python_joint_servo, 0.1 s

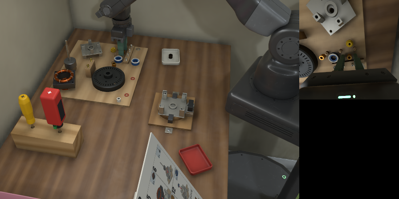R joints -13 62 71 0 47 -8, 645 67 828, 0 0 -100, 35 -94 0, 28. Torso joints 508. Camera -86 896 1633, 42 -58 -70, -81 -59 1
arm.servo_j([-0.225, 1.079, 1.246, 0.000, 0.815, -0.136])
arm.gripper.move(0.028)
torso.move(0.508)

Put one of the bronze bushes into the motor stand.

arm.gripper.move(0.011)
